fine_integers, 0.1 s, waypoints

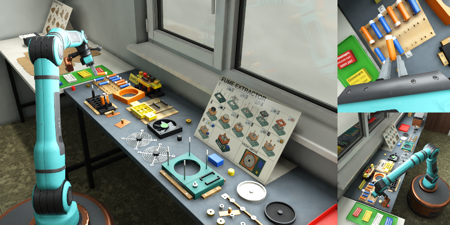R 376 757 80, 30 -2 -95, -6 -100 0, 17. Base. Camera 180 -1197 894, 27 83 -49, 95 -32 -2
37608,75692,8036,30963,-875,4807,1676,0,0,0

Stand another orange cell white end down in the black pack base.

37819,72174,14106,26907,-12799,4243,5,-8,10,-1
